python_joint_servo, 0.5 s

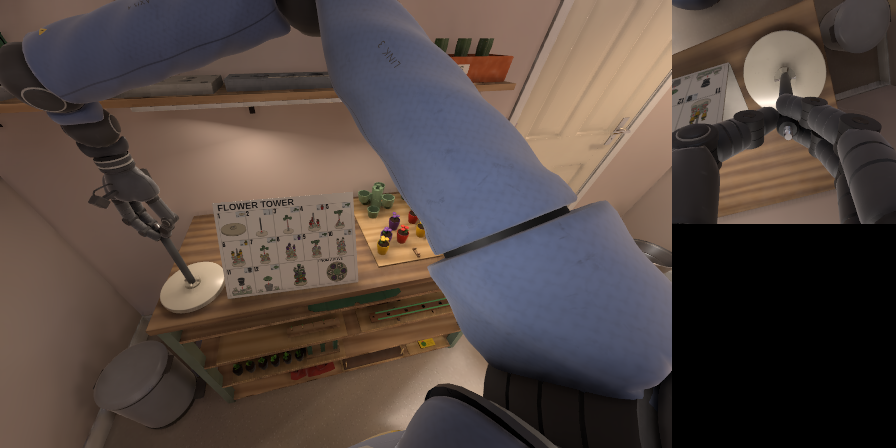R joints 122 0 -112 89 -69 31 124, 741 187 250, 1 0 -100, 58 82 1, 2, tips 0 -16 175, 15 2 175, -15 17 180. Torso joints 601. Base. Head -25 39. Camera 135 -37 647, 70 -33 -63, -42 -91 0
arm.servo_j([2.121, 0.008, -1.957, 1.551, -1.200, 0.542, 2.158])
arm.gripper.move(0.002)
arm.move_thumb(0.000, -0.016, 0.175)
arm.move_index(0.015, 0.002, 0.175)
arm.move_middle(-0.015, 0.017, 0.180)
torso.move(0.601)
base.move(0.000, 0.000, 0.000)
head.move(-0.436, 0.682)

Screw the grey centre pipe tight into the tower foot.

arm.servo_j([2.125, 0.006, -1.962, 1.547, -1.203, 0.552, 2.134])
arm.gripper.move(0.010)
arm.move_thumb(0.000, -0.020, 0.175)
arm.move_index(0.015, 0.006, 0.175)
arm.move_middle(-0.015, 0.021, 0.180)
head.move(-0.434, 0.682)
